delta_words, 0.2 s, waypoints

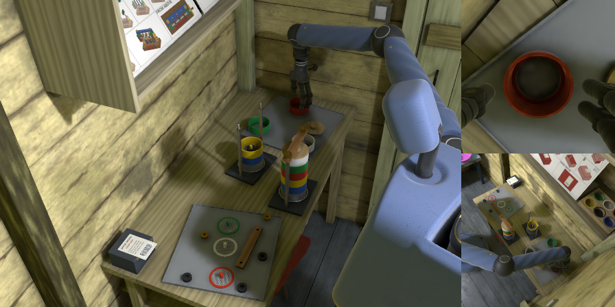R 253 1350 1964, 0 100 1, 31 0 -95, 105, tips 0 -65 176, 15 63 178, -15 63 178. Base. Camera 1432, -3 65 76, 100 5 0

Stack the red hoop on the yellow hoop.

R down 1 near 1 close 1t500501500i500499500m500500500 B500500500
